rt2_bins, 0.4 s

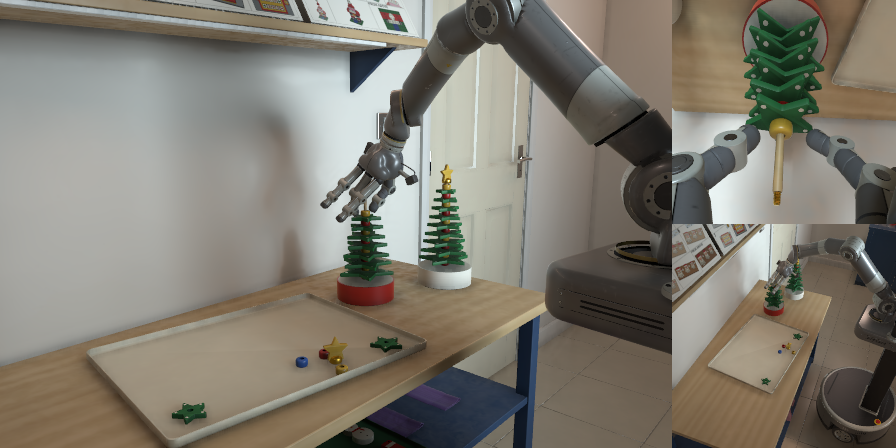R 770 3 243, 47 6 -88, -14 99 -1, 45, tips 0 -36 176, 30 120 161, 0 32 178, -30 118 163. Base. Camera -318 916 482, 78 -59 -20, -60 -80 -1

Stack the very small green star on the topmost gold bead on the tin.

0 102 125 146 128 130 125 179 128 128 128 128 131 126 128 128 128 128 130 126 128 128 128
